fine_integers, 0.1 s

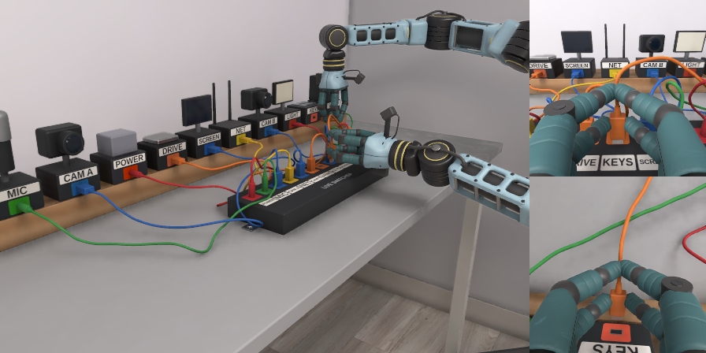R 439 -527 75, -6 1 -100, 70 71 -4, 0, tips 18 -2 130, 19 7 131, -19 13 130, -19 -13 130. L 553 -165 101, 66 -75 2, -75 -66 -1, 0, tips 19 2 131, 19 -7 131, -19 -13 131, -19 13 131. Base. Camera 887 817 369, -17 -93 -32, -98 18 0
43858,-52692,7493,-11781,-28542,255,0,1820,-193,12994,1857,693,13123,-1857,1300,13031,-1857,-1290,13030,55257,-16495,10115,16941,-7809,17406,0,1861,204,13093,1857,-670,13149,-1857,-1287,13084,-1857,1297,13085,0,0,0

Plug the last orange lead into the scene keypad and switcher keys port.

43854,-52706,7485,-11779,-28541,243,0,1836,2930,10541,1857,-3798,8826,-1857,-3131,9242,-1857,3092,9264,56457,-17814,9728,16945,-7809,17420,0,1886,-3170,10384,1857,3834,8843,-1857,3266,9218,-1857,-3261,9220,-6,1,3
